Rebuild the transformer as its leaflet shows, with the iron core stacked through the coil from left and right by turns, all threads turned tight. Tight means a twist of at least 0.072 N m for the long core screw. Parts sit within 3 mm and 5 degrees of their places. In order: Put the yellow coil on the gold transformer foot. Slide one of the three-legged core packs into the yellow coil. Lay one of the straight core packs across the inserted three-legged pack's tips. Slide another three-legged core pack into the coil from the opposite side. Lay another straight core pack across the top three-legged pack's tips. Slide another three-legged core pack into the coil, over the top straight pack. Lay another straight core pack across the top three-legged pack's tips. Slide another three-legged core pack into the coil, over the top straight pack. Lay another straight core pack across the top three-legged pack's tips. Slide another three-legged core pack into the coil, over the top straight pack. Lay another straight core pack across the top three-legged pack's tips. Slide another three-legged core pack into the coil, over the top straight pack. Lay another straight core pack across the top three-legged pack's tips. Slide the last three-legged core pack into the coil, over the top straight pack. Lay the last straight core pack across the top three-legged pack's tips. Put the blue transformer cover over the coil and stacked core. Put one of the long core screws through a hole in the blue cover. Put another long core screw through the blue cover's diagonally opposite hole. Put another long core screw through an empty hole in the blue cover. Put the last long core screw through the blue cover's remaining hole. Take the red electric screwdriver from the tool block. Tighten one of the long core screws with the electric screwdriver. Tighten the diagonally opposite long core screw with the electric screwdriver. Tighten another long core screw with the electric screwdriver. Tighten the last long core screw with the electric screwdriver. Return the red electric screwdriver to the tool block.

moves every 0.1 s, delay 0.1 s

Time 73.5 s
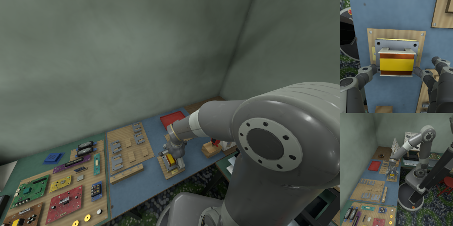C543 R506672330500600502458498591089t500441676i530595676m500553678r470594677e535528271

hold
hold
Rt500516499m500477497
Rt500499500m500499500
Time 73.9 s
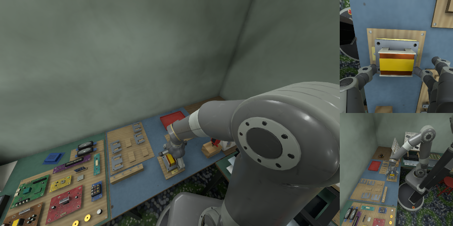C543 R506672330499600502458498591089t500441676i530595676m500553678r470594677e535528271

Rt500498500m500501500
Rt500497500m500502500
Rt500497500m500502500
Rt500492501i500508496m500509500r500509496
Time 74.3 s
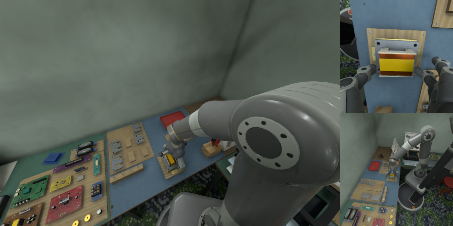C543 R506673330499600502458498591095t500438676i530595676m500556678r470594677e535528271

Rt500490500i500519490m500512500r500517491
Ri500520488m500509500r500521487
Rt500497499i500518488m500504500r500517488
Rt500501500i500512491r500511491
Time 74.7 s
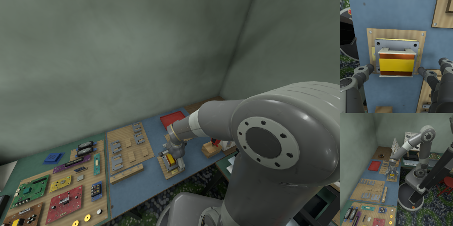C543 R506672330499600502458498591114t500429676i530614666m500567678r470613666e534528271

Ri500507494r500508493
Rt500502500i500503497r500506495
Ri500503498
R500495500t500504500m500495500
